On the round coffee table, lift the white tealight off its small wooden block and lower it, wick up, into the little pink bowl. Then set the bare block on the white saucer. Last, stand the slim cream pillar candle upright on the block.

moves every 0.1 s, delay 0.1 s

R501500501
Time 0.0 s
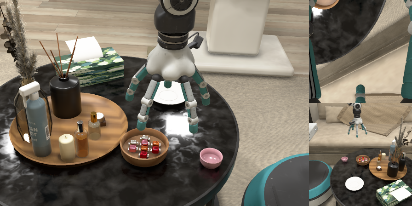C536 R510624425500600500496500400158t500410647i585472647m553573647r447573647l415472647e595509442

R498502505t500504500i496501500m498497500r502497500l504501500
R493505512t500507500i493502500m496494500r504494500l507502500
R490508519t500510500i491503500m494492500r506492500l509503500
R487509522t500510500i491503500m494492500r506492500l509503500
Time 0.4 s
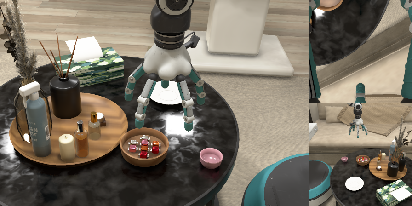C536 R506627431500600500496500400145t500419647i577475647m547565647r453565647l423475647e592510443

R486510524t500508500i490503500m494492500r506492500l510503500
R486511524500500501500t500506500i490503500m494492500r506492500l510503500
R487511524t500505500i490504500m494491500r506491500l510504500
R487510523t500506500i490504500m494491500r506491500l510504500
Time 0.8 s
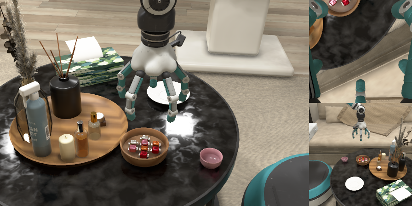C536 R500631439500600500496500400126t500427647i566478647m541557647r459557647l434478647e586514446

R487510523t500507500i490504500m494491500r506491500l510504500
R487510524500500501500t500507500i489503500m493491500r507491500l510503500
R486510524t500508500i489503500m493491500r507491500l511503500
R486511524t500508500i489503500m493491500r507491500l511503500
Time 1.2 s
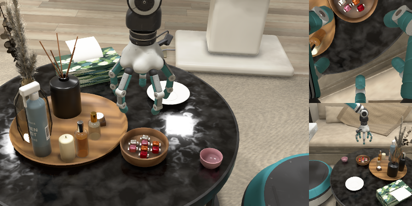C536 R493635449499600500496500400102t500436647i554482647m533546647r467546647l446482647e580519450

R487511523t500509500i489504500m493491500r507491500l511504500
R487511523t500508500i489504500m493491500r507491500l511504500
R486510523t500509500i489504500m493490500r507490500l511504500
R486511523501500502500t500510500i489504500m493490500r507490500l511504500
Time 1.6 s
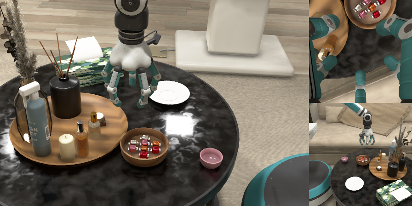C536 R486640460499600500496500400074t500448647i539487647m524533647r476533647l460487647e574526455

R486511523t500511500i493502500m494491500r506491500l511503500
R486511523500500501500t500511499i494502499m497495499r503495499l506502499
R486511523t500511499i495501499m497497499r503497499l504501499
R486512523t500511500
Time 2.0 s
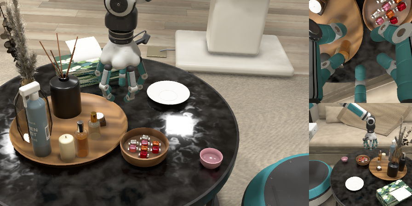C536 R480644469498600500496500400055t500460646i533490646m520527646r480527646l468490646e569533459

R486512522t500503499i495502498m496495498r504495498l506502498
R486513522500500501500t500509496i483506493m490486493r510486493l517505493
R486513521t500502500i500500501m501500501r499500501l500500501
R486513521t500503500i498500500m499499500r501499500l501500500
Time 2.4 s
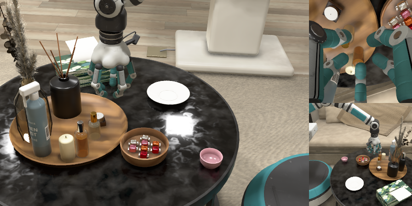C536 R472651479498600500496500400038t500469645i524492644m515520644r485520644l476492644e564543464

R486514521t500508498i493502497m495493497r505493497l507502497
R486516520t500499501i505498502m503504502r497504502l495498502
R487519518t500497502
R489521516501500502500
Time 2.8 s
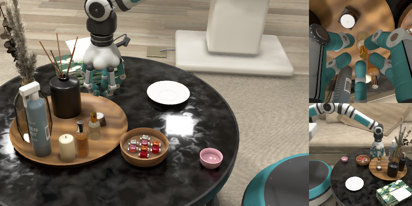C536 R466657487498600500496500400040t500470646i526491646m516522646r484522646l474491646e559556468

R491524513m503504501r497504501
R493526510500500501500
R496528506i501500500l499500500
R499527502
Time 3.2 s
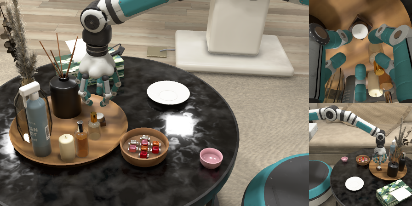C536 R462670491497600500496500400048t500468647i530490647m519526647r481526647l470490647e557568470

R501524500
R501519500
R500511501
R501505500
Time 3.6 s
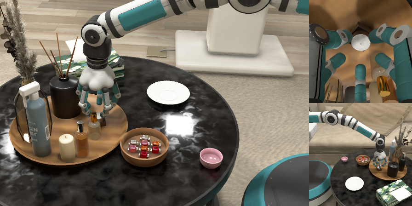C536 R462676491497600500496500400048t500468647i530490647m519526647r481526647l470490647e556574470

hold
hold
R500501500
R500507500
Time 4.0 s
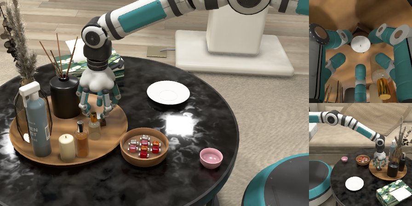C536 R462677491496600500496500400048t500468647i530490647m519526647r481526647l470490647e556574470

R501513500
R502513500
R501510500
hold
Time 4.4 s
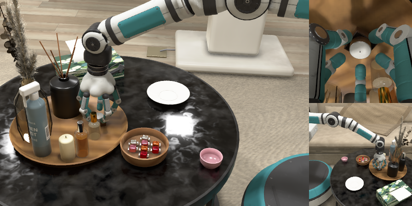C536 R462682491497600500496500400048t500468647i530490647m519526647r481526647l470490647e555578470

hold
R500500500
hold
Rt500502500i498501500m499499500r501499500l502501500
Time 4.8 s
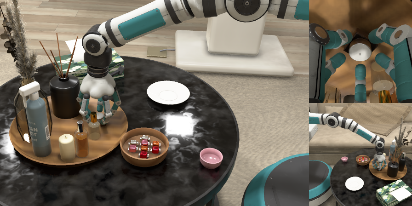C536 R462682491496600500496500400048t500468647i530490647m519526647r481526647l470490647e555579470

Rt500505500i495502500m497496500r503496500l505502500
Rt500505500
Rt500505500i495502500m497496500r503496500l505502500
Rt500505500i495502500m497496500r503496500l505502500
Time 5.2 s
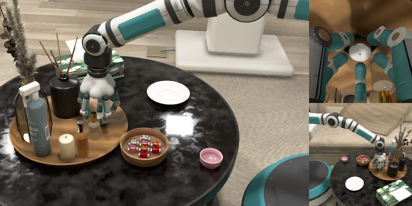C536 R462682491496600500496500400037t500474647i525492647m516522647r484522647l475492647e555578470

Rt500505500i495501500m497496500r503496500l505502500
Rt500505500i494501500m497496500r503496500l506501500
Ri494502500m497496500r503496500l506501500
Rt500503498i496501498m498497498r502497498l504501498
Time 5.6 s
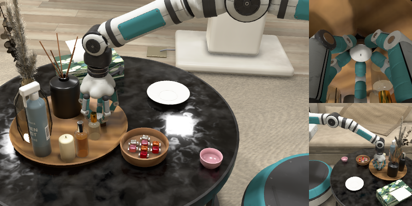C536 R462682491496600500496500400031t500477648i522493648m514519648r486519648l478493648e555578470

Rt500506496i492503495m495493495r505493495l508503495
Rt500509495i488504493m493490493r507490493l512504493
Ri488504493m492489494r508489494l513504493
Rr507490494
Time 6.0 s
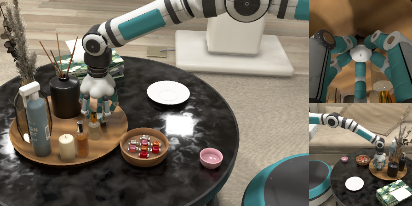C536 R462682491496600500496500400029t500478646i521493647m513518646r487518646l479494647e555579470

Rm493490494l512504494
hold
hold
R503491502
R505482504
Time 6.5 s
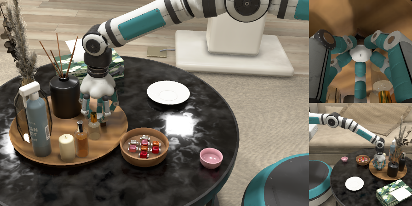C536 R463682491497600500496500400029t500478646i521493646m513518646r487518646l479493647e556577470

R511475505
R518474503
R527476500
R536481495
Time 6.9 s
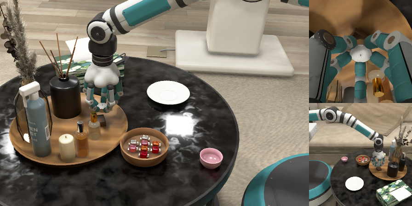C536 R468671493496600500496500400029t500478646i521493646m513518646r487518646l479493647e559558471

R542487490
R545492486500500499500
R547496481
R546499477
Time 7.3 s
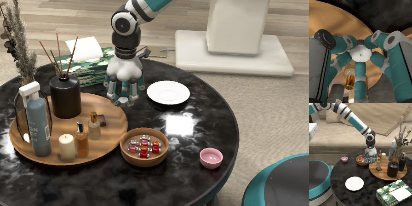C536 R489665487496600500496500400029t500478646i521493646m513518646r487518646l479493647e568538469

R544502474500500498500
R543503472
R542504471
R541505470499500499500
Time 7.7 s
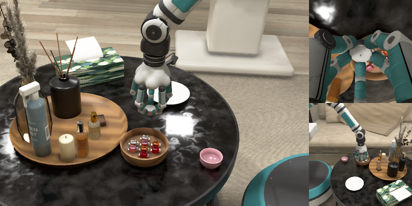C536 R509666476497600501496501400029t500478646i521493646m513518646r487518646l479493647e575527464

R540506470i488503494m492491495r508491495
R540506470
R541506470500500499500
R540506471
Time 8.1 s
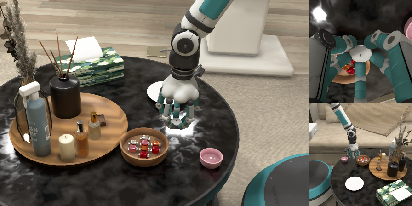C536 R525668465498600500496500400029t500478646i521493646m513518646r487518646l479494647e580520458

R537507473
R533508476499500499500
R527511481
R520514486
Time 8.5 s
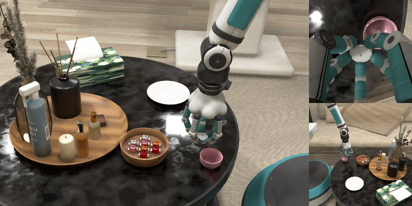C536 R542672453499600500496500400029t500478646i521493646m513518646r487519646l479494647e583517452

R512515492
R504514497
R501510500
hold
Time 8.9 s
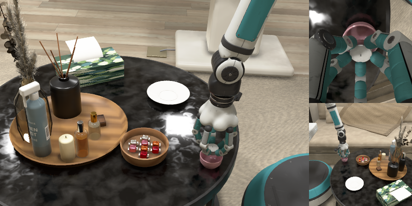C536 R545678451499600500496500400029t500478646i521493646m513518646r487519646l479494647e579520451

hold
hold
R501503501
R501505501
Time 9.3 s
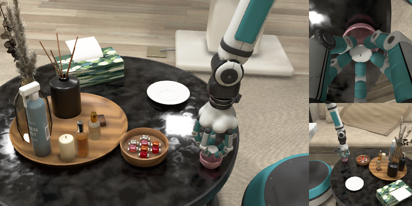C536 R545678451499600500496500400029t500478646i521493646m513518646r487519646l479494647e579521451

R500506501
R500506501
R501506501
R501506500
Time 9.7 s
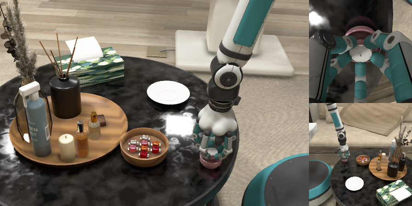C536 R545681452499600500496500400029t500478646i521493646m513518646r487519646l479494647e577522451

R500506500
R500506500
R500506501
R501501500
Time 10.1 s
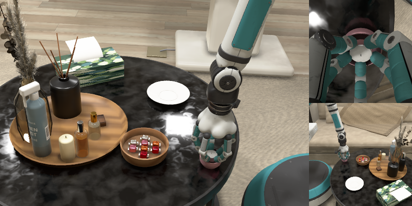C536 R545682451499600500496500400029t500478646i521493646m514518646r487518646l480494646e576524451

R501500500
Ri489504494l513503493
hold
hold
hold
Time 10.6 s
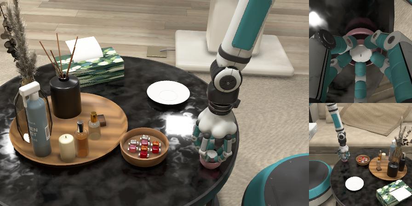C536 R545682451499600500496500400029t500478646i521494646m514519646r487519646l480494646e576524451

Rt500507497i490503495m493492495r506492495l510503495
R501500501t500503499i496501498m497497498r503496498l504501498
R501499501t500499500i501500500m500501500r500501500l500499500
Rl499500500
R500499500t500499500m500501500r500501500
R500498500i501500500m500501500r500501500l499500500
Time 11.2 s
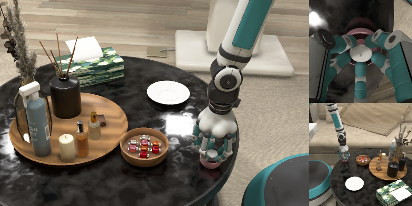C536 R545682452499600500496500400032t500477646i523493647m514520647r486520647l478493647e576523451

R499491501t500498500i502499500m501502500r499502500l498499500
R497483503t500494500i506498500m504505500r496505500l494498500
R487479508t500491500i508497500m505507500r495507500l491497500
R475478514t500489500i510496500m506508500r493508500l489496500
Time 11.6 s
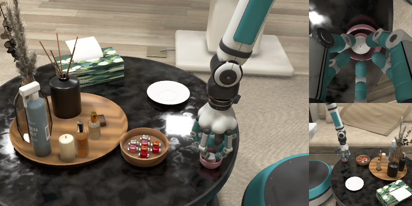C536 R542675453499600500496500400043t500471647i527492647m517524647r483524647l473492647e581519452

R465479520t500490500i509497500m505507500r494507500l490497500
R460482524t500494500
R457485524l497499500
R456487524501500501500i502499500
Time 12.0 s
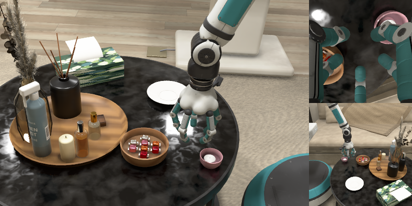C536 R527667461499600500496500400060t500462647i536489647m522531647r478531647l464489647e580520457

R455489524
R455490524501500501500
R455490524502500501500
R455491524
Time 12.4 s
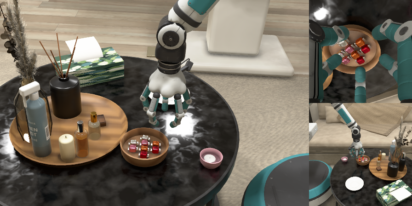C536 R507662470499600501496501400061t500462647i537488647m522531647r477531647l463489647e575526461

R455491524501500502500
R455491524501500502500
R455492524502501502500
R456494523
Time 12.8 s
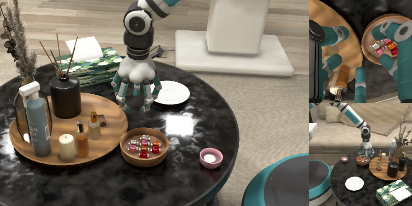C536 R483657481497600503496503400061t500462647i537488647m522531647r477531647l463489647e567537464

R460498521501500501500
R465504519
R471512515501500502500
R477519512
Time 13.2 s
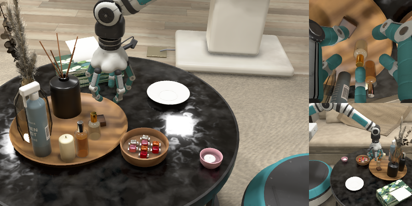C536 R469658488497600504496504400061t500462647i537488647m522531647r477531647l463489647e560554468

R485526508501500501500
R492532504501500501500
R497533502
R500530501
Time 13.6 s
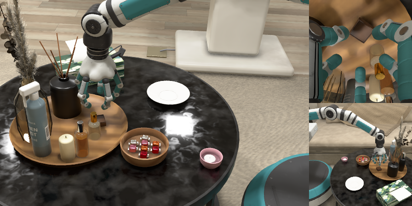C536 R462670491496600505496505400061t500462647i537488647m522531647r477531647l463489647e556568469

R500523500
R500517500
R501509500
hold
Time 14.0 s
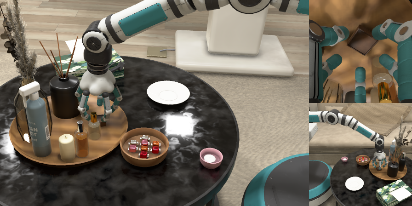C536 R462679491495600505496505400061t500462647i537488647m522531647r477531647l463489647e555574469

hold
R500500500
hold
R501501500
